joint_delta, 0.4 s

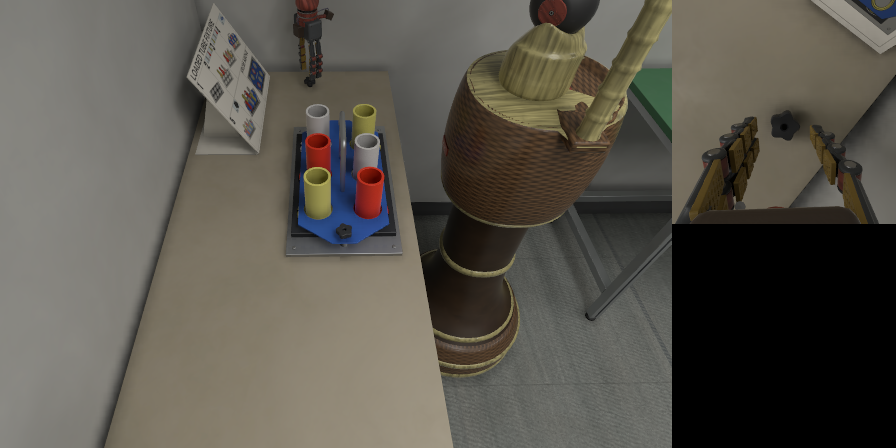R joints 40 55 25 58 1 42 -77, 585 -469 68, 1 0 -100, 59 -81 0, 60. Torso joints 417. Base. Camera 508 909 895, -1 -64 -77, -100 1 1

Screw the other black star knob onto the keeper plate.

R499536497476498492503494 B500500500
